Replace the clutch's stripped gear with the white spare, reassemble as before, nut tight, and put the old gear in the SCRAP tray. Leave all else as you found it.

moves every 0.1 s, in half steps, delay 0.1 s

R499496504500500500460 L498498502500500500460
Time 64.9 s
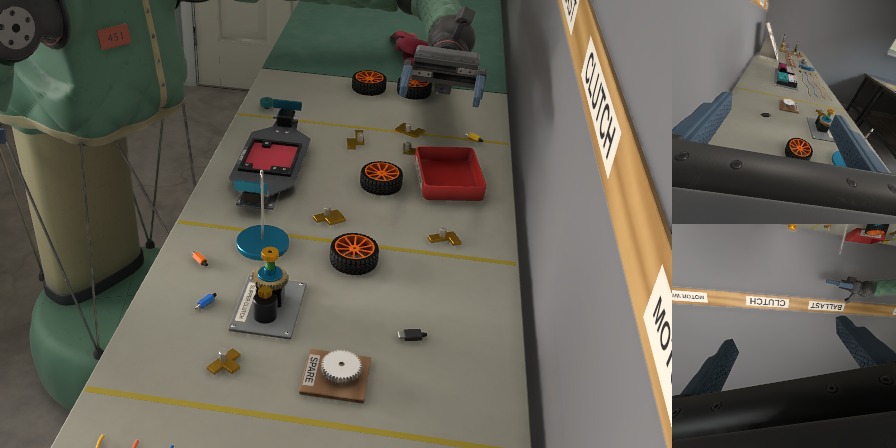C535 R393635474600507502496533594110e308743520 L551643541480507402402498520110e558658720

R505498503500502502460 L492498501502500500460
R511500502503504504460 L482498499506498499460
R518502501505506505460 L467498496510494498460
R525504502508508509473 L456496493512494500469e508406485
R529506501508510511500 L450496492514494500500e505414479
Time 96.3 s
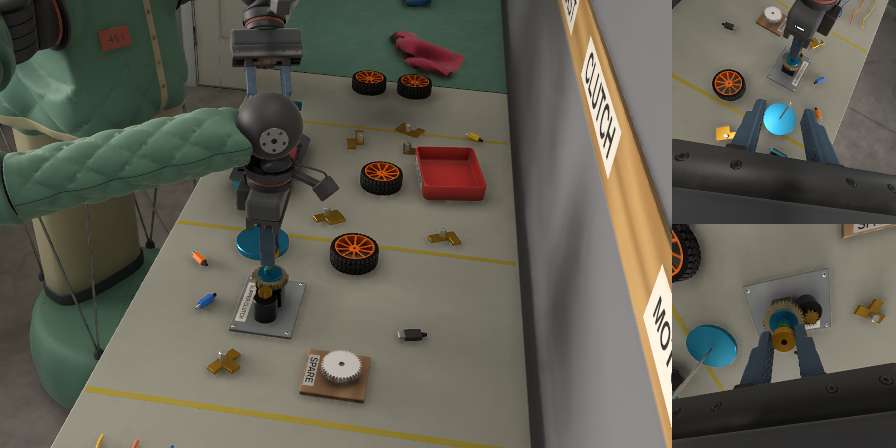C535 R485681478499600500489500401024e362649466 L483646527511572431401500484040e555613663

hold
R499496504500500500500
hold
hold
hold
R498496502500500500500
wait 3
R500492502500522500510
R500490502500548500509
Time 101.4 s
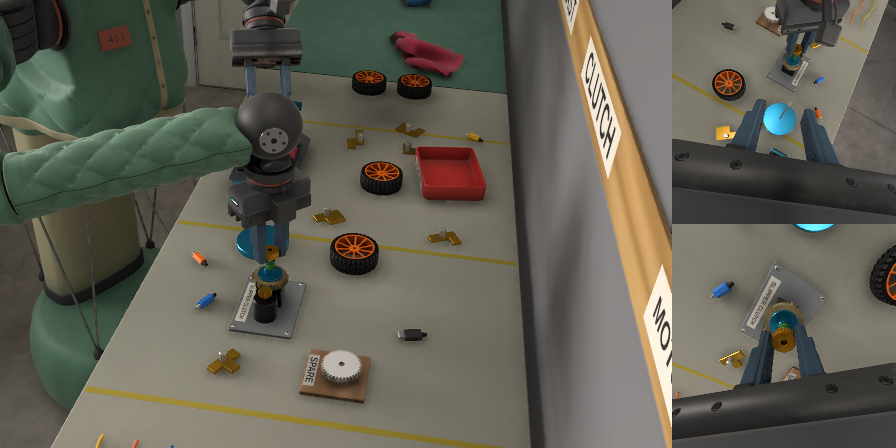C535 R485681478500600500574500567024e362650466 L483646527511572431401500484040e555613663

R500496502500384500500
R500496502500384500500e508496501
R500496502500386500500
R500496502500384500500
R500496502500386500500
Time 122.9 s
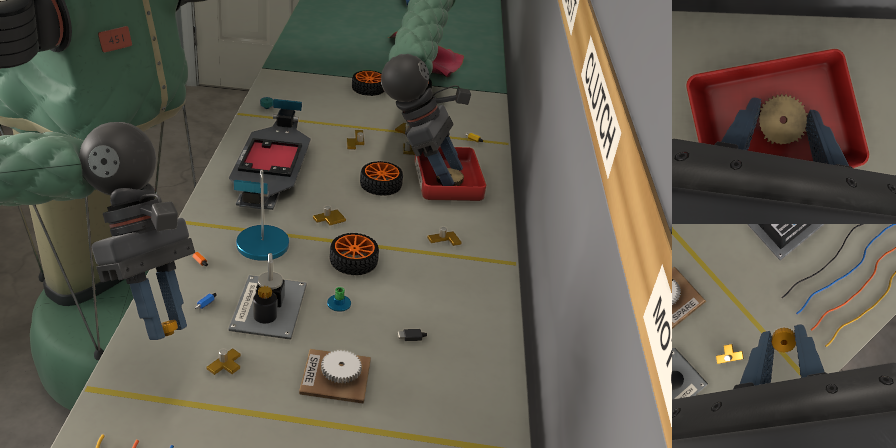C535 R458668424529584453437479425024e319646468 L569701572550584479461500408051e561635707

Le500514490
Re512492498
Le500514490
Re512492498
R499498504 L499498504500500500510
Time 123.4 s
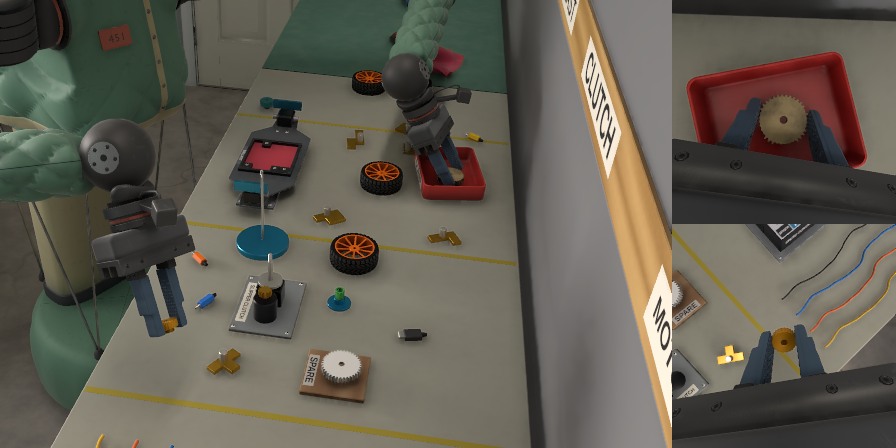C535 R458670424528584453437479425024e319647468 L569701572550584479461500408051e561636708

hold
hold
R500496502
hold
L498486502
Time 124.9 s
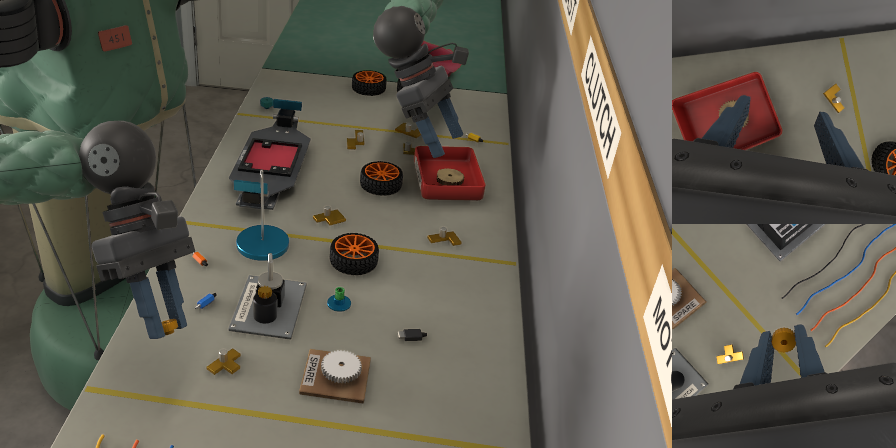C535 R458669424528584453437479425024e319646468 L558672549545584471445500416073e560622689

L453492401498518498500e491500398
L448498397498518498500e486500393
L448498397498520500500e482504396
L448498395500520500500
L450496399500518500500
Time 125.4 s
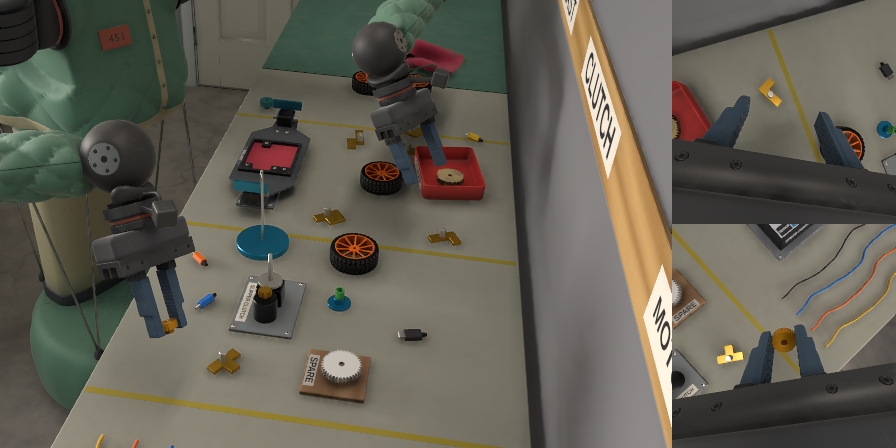C535 R458669424528584453437479425024e319646468 L545672521540584463432500427073e557621664

L448496399498518498500
L448496399498520498500e469514402
L448496397498520500500e462510397
L448496399498518500500
L448496399498518498500
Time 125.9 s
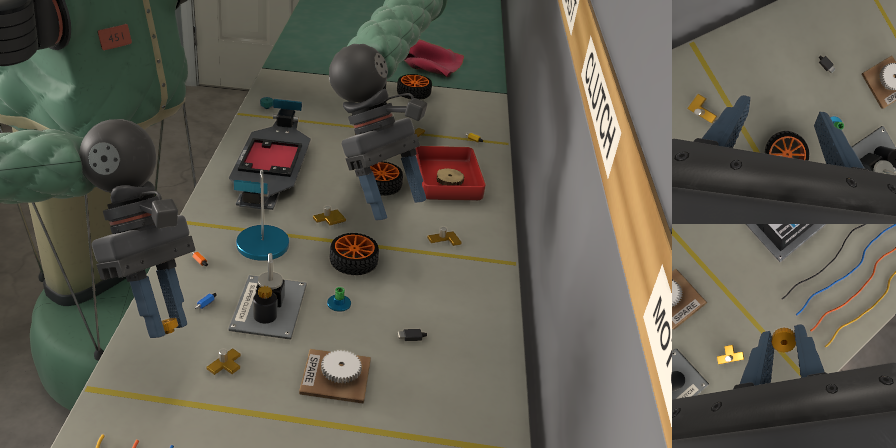C535 R458669424528584453437479425024e319646468 L532672493533584457421500439073e549622640

L448496399498520498500
L450496399498520500500
L450498399498520500500
L451508405498518500500e439524405
L452522409498518498500
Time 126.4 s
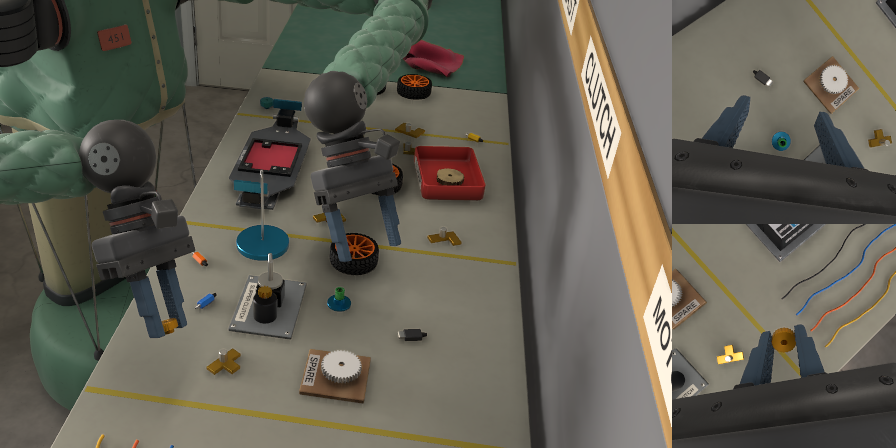C535 R458669424528584453437479425024e319646468 L519673466525584451411500454073e536626617

L457538416498518498500
L463554425498518500500
L473562436498514500500
L481560448498512498500
L493542469
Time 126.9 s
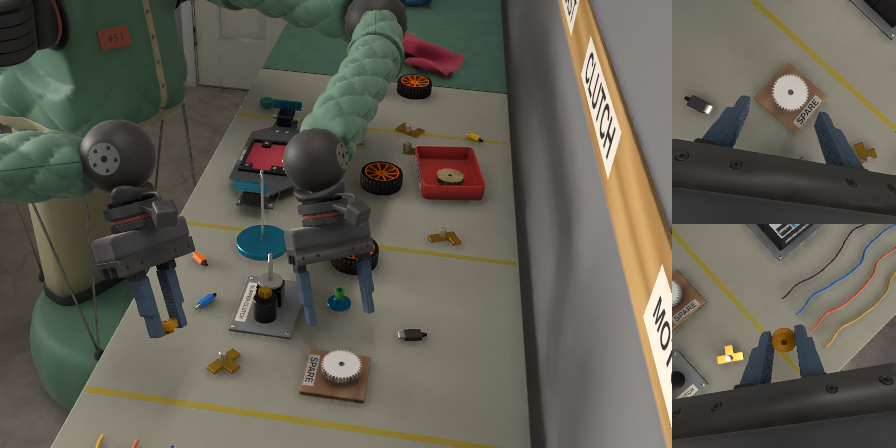C535 R458669424528584453437479425024e320646468 L511687447519583448406500467073e524636601

L497526482
L501508494498502500500
L500500500
L501496504500500500500
hold
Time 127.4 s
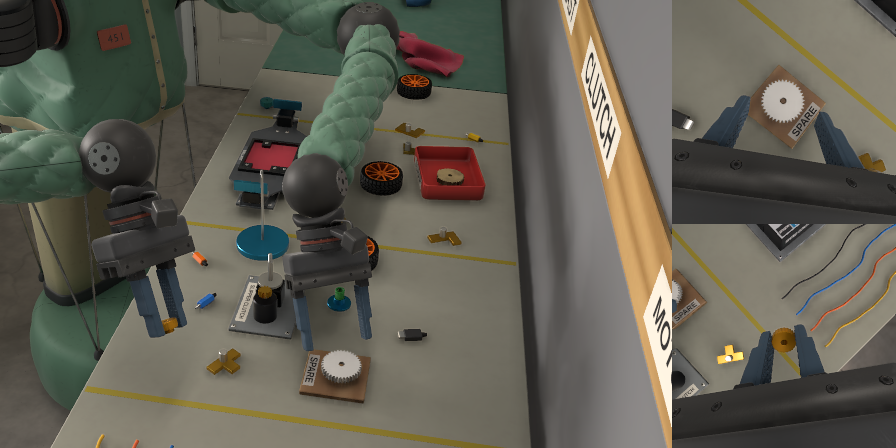C535 R458669424528584453437479425024e319645468 L511691444518583447405500468073e522638599

L500496502
L502500500
L502506498
L503514493500502500500
L506520487500504500500
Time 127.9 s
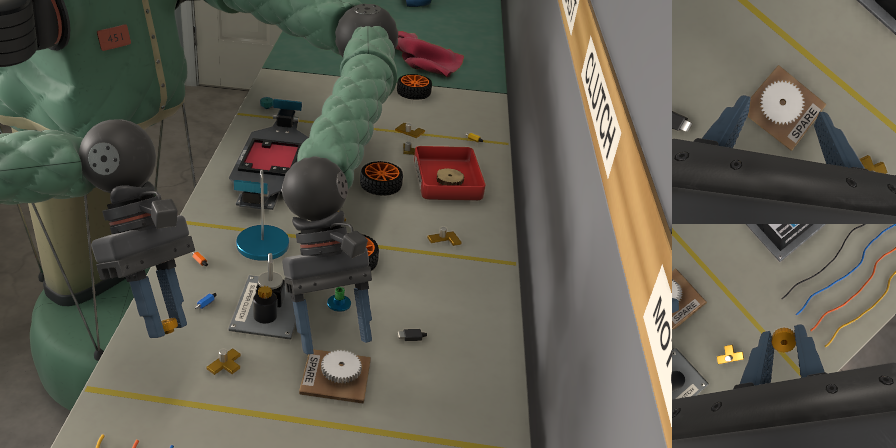C535 R458669424528584453437479425024e319645468 L511693443518583447405500469073e521640598

L508524485500506500500
L506526485498506500500
L502518489
L503508493500502500500
hold
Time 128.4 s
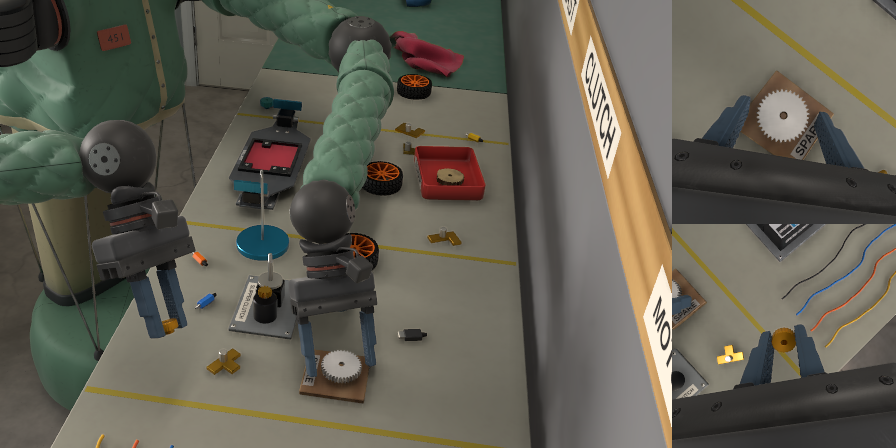C535 R458669424528584453437479425024e319645468 L513699438515583446404500472073e518644595

hold
L499496504
L499498504500500500476
hold
hold
hold
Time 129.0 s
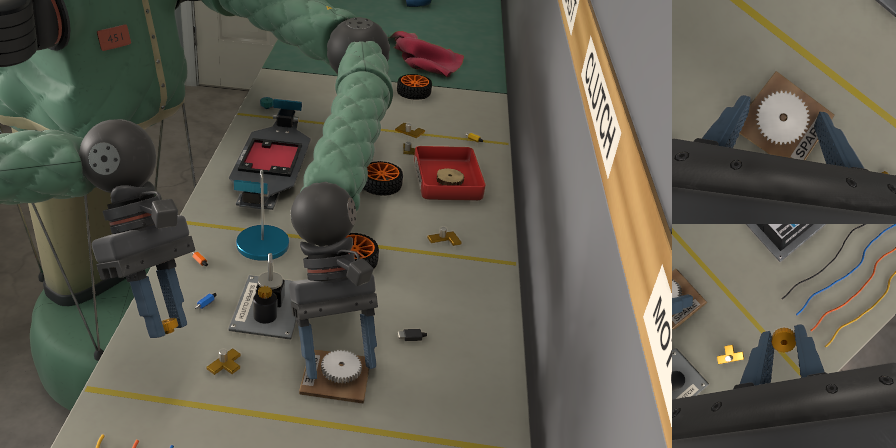C535 R458669424528584453437479425024e319645468 L513699438515583447404500473055e518644595

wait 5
L501494504
hold
L498494502
L498494502
hold
hold
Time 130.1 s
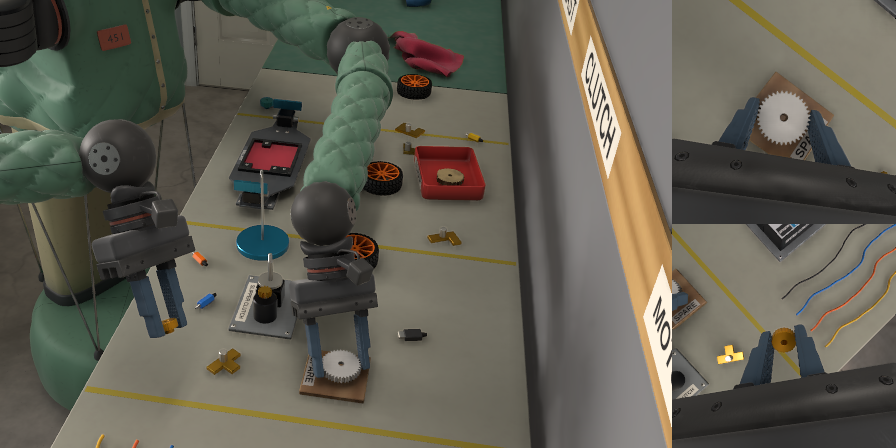C535 R458669424528584453437479425024e319645468 L513699438515583447404500473055e518644595

L499488504
L499478504
L499462504
L499448504
L499432504
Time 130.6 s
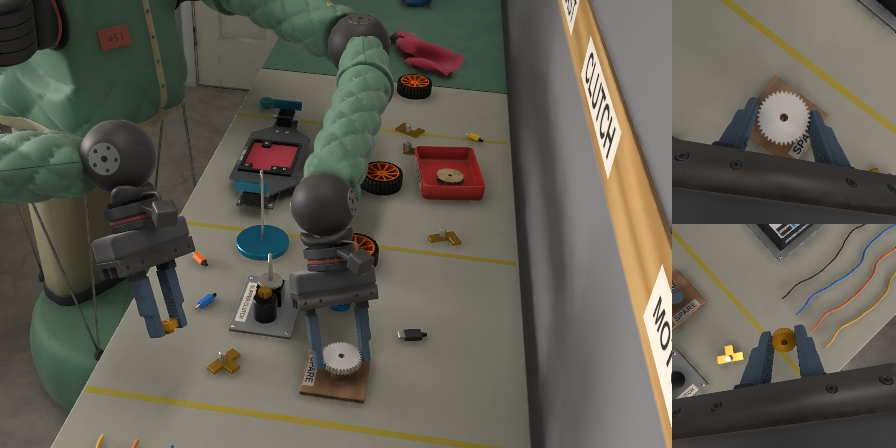C535 R458669424528584453437479425024e319645468 L513692439515583447404500473055e518641595

L499422504
L492422514
L484424525
L473436543
L460450562
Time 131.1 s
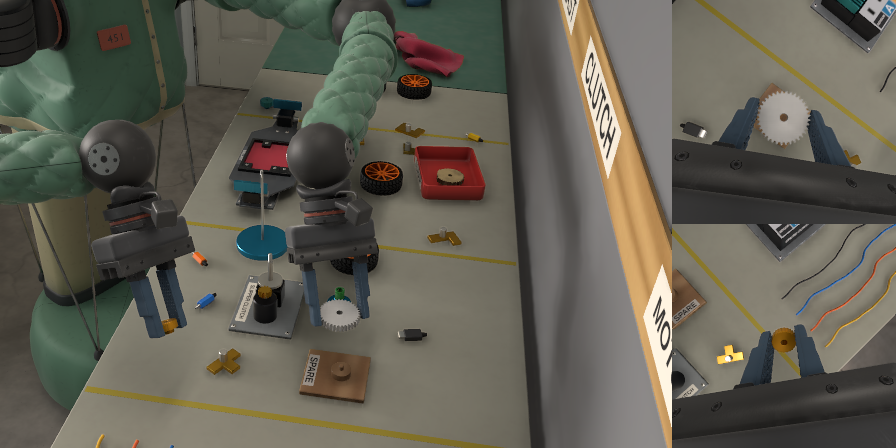C535 R458669424529584453437479425024e319645468 L509674443515583446404500473055e521631599

L450470577
L443482585500502500500
L438494590e533490539
L436498590
L441500585
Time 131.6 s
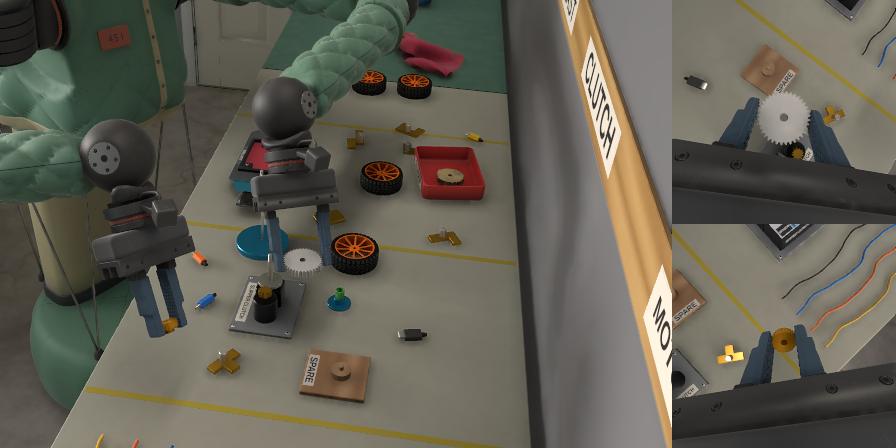C535 R458669424528584453437479425024e319646468 L495670464515583446404500473055e532624612

L450506575
L459514560
L473522543
L484526523
L493524509
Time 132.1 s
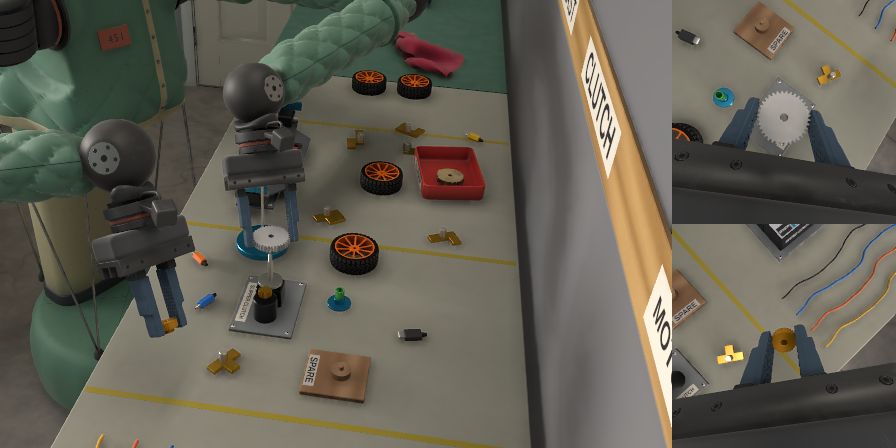C535 R458669424528584453437479425024e319646468 L486675477515583446404500473055e537625618

L499516504
L501508504
L501500504
hold
hold
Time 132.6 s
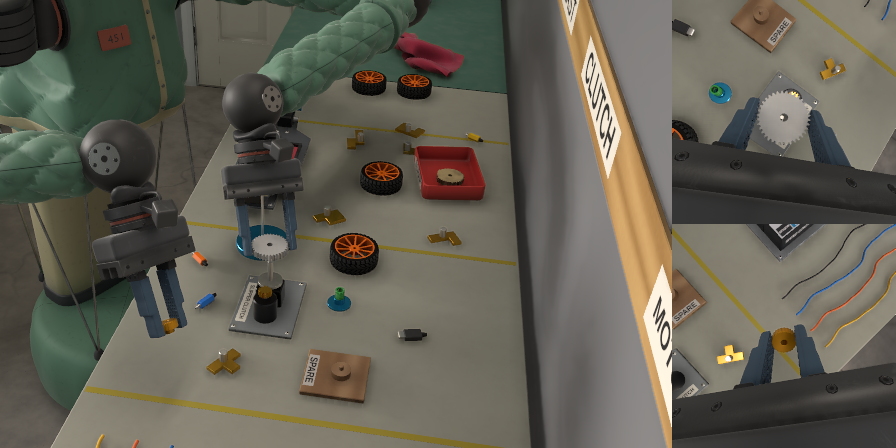C535 R458669424528584453437479425024e319646468 L486678477515583446404500473055e537627618

hold
L500500502
L500502502500502500500
L500504502
L501506504
L499506504
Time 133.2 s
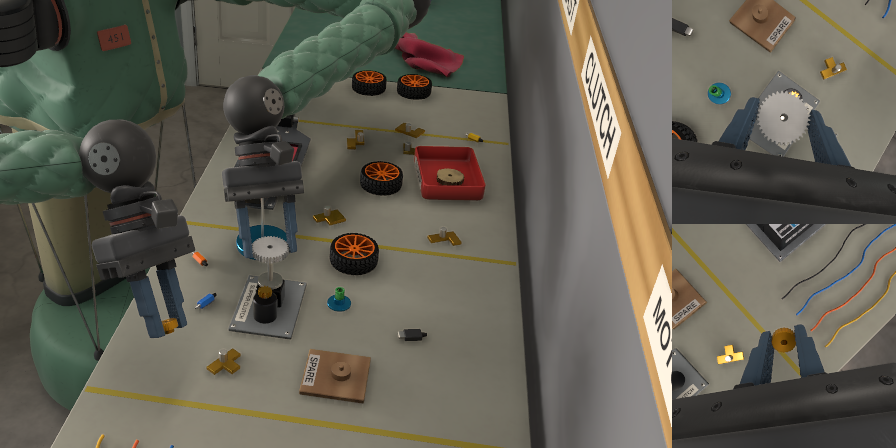C535 R458669424528584453437479425024e319646468 L486679477515583446403500474055e537628618

L498506502
L498506502
L500508502
L501508504
L501508504
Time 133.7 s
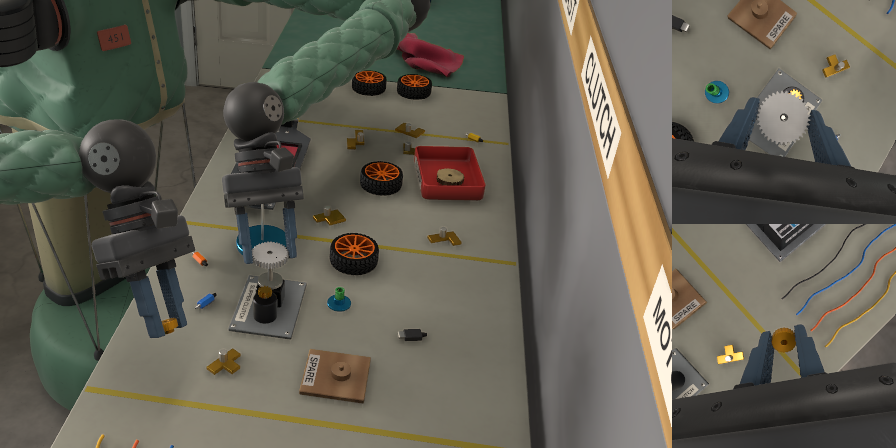C535 R458669424528584453437479425024e319646468 L486682477514583446403500474055e537629618

L499504504
L498500502
L498498502
L500500502
L500500502
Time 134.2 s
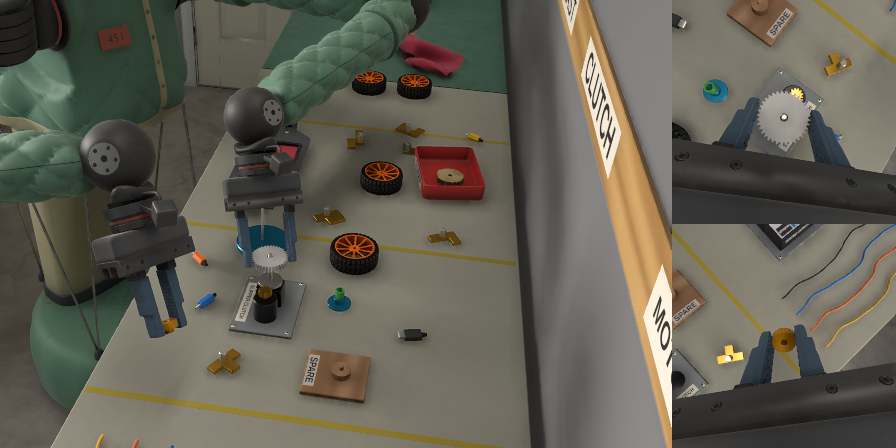C535 R458669424528584453437479425024e319646468 L486683477515583446403500474055e537630618

L501502504
L499504504
L499506504
L498506502e494510491
L498508502e494510491
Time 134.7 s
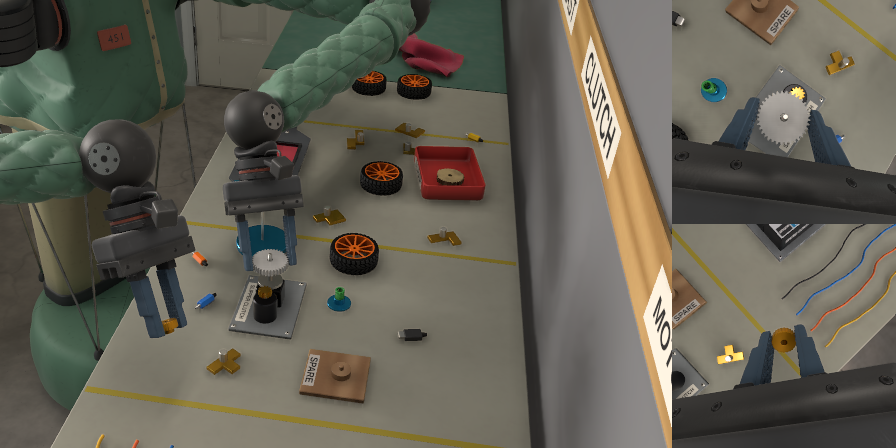C535 R458669424528584453437479425024e319646468 L486685477514583446403500474055e538631618

L499508504e494512491
L499508504
L500506502
L500506502
L499508504
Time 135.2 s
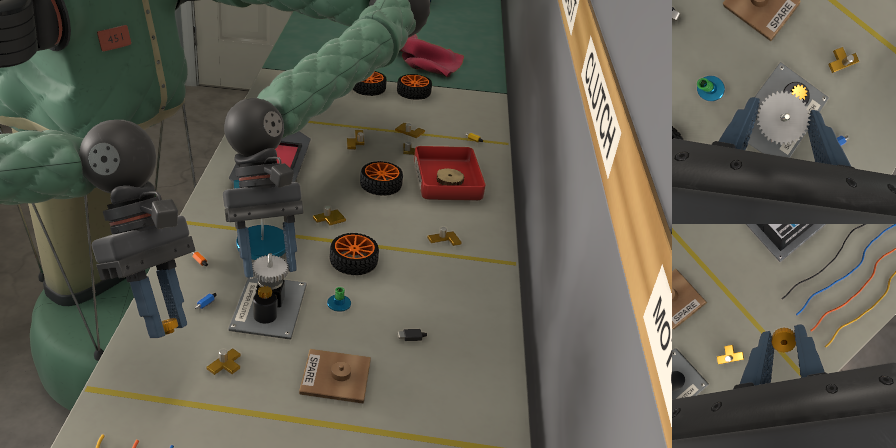C535 R458669424528584453437479425024e319646468 L486688477514583446403500474055e537632618

L499508504
L500508502
L498508502
L498508502
L499508504
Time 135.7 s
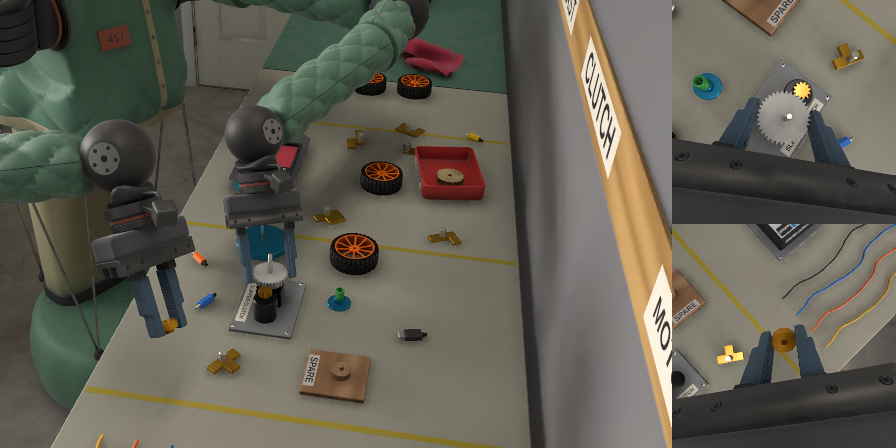C535 R458669424528584453437479425024e319646468 L486691477515583446403500474055e537634618

L499508504
L500508502
L500510502
L500496502
hold
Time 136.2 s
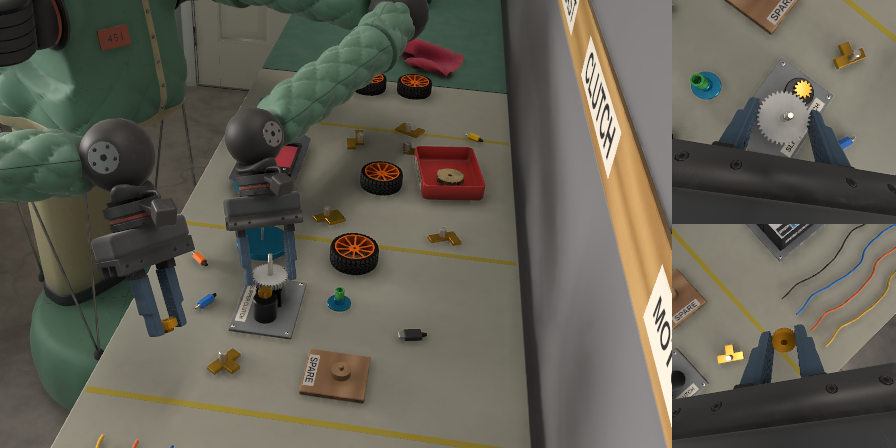C535 R458669424528584453437479425024e320646468 L486692477514583446403500474055e538634618

hold
L499496504
hold
hold
L498496502500500500511
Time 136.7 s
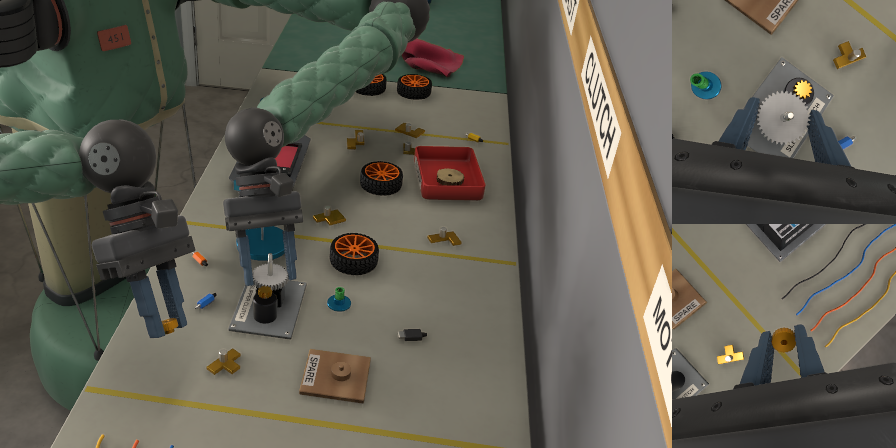C535 R458669424528584453437479425024e319646468 L486692477515583446403500474055e538634618

hold
hold
hold
L501494504
L501486504
L500470502
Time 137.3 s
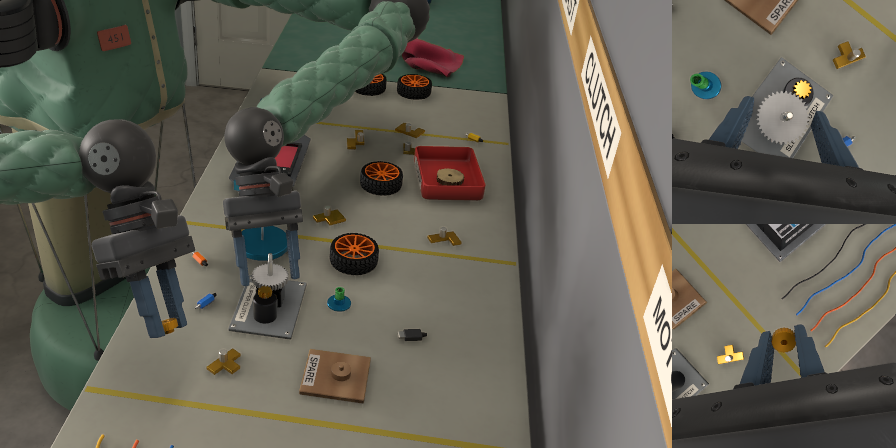C535 R458669424528584453437479425024e319646468 L486691477514583446403500474066e538634618

L500448502
L503430506
L514420510
L529426515
L546448523
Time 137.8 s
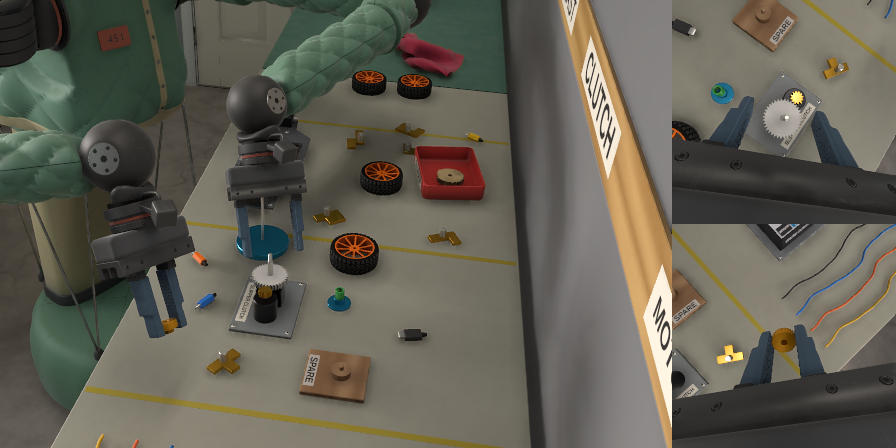C535 R458669424529584453437479425024e319646468 L489675478515583446403500474066e539626621

L560478528500500500476e520496531
L570510533
L568538529
L561562522
L546568510
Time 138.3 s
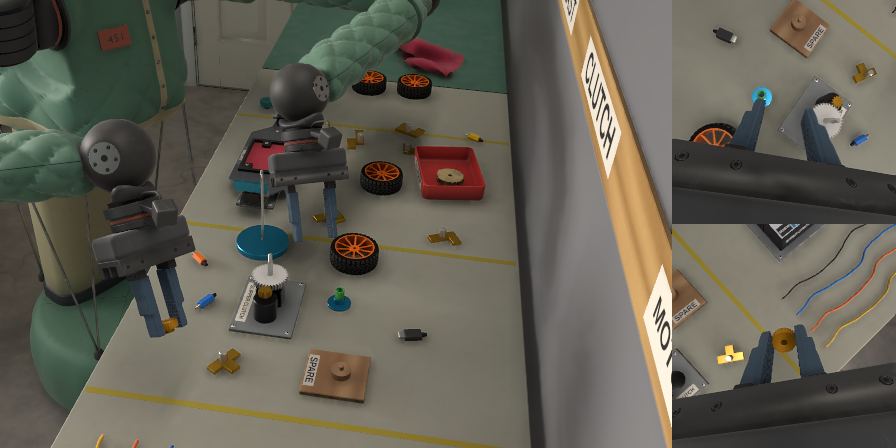C535 R458669424528584453437479425024e319646468 L505680485514583446403500474042e545629631

L532564499
L525552492500498500500
L513534492
L505518495
L502504498500500500500
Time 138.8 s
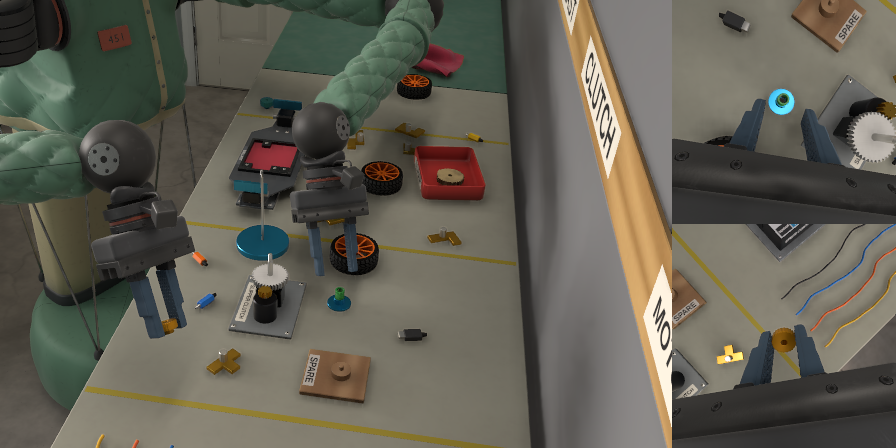C535 R458669424528584453437479425024e319646468 L511692483515583447404500473042e546637631

hold
L498496502
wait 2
L500500500
L502506498
L503516491
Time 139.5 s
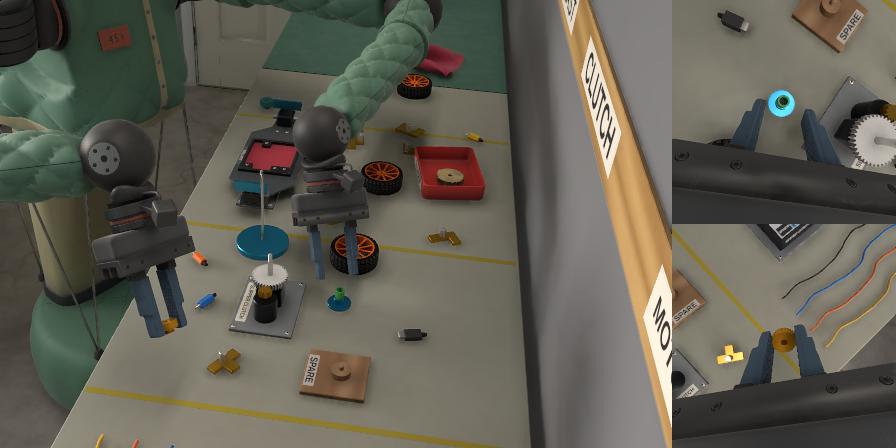C535 R458669424528584453437479425024e319646468 L511693482515584447404500473042e546637631

L504522485
L505526483
L506524485e485520474
L504518489
L501508494
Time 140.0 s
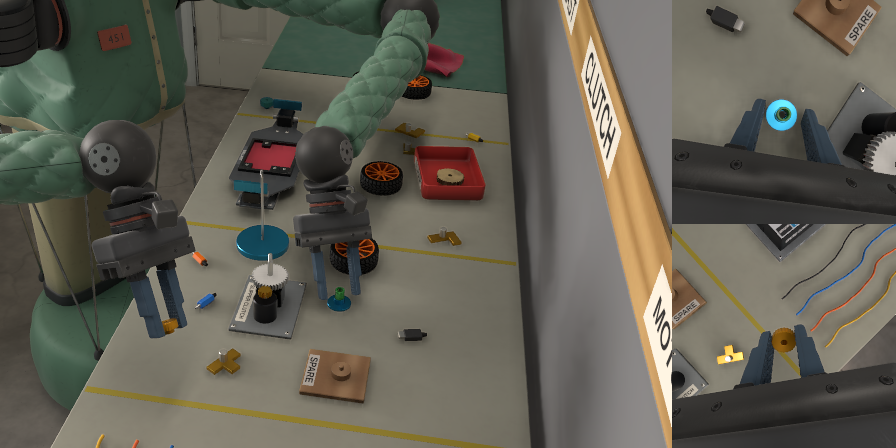C535 R458669424528584453437479425024e319646468 L512700478514584447404500474042e544641628

hold
hold
L500498502500500500470
hold
hold
L499496504
